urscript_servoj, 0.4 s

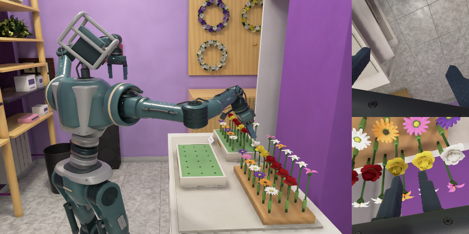R joints 88 92 -82 92 68 -81 55, 410 -636 252, 25 -37 -89, 81 58 -1, 24. L joints 140 39 -103 99 131 -103 61, 374 164 464, 0 0 -100, 0 100 0, 110. Torso joints 490. Base. Camera -700 -972 639, 80 54 -26, 56 -83 0
servoj([1.5402, 1.6072, -1.4361, 1.6104, 1.1895, -1.4128, 0.9591]) # right
rq_move(199) # right
servoj([2.4351, 0.6811, -1.7990, 1.7355, 2.2793, -1.7905, 1.0570]) # left
rq_move(0) # left
set_torso([0.490])
set_base([0.000, 0.000, 0.0000])

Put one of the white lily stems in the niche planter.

servoj([1.4167, 1.5195, -1.5191, 1.5124, 0.9159, -1.0854, 1.1329]) # right
rq_move(204) # right
servoj([2.4349, 0.6813, -1.7991, 1.7365, 2.2794, -1.7901, 1.0576]) # left
set_base([0.000, 0.000, 0.0003])
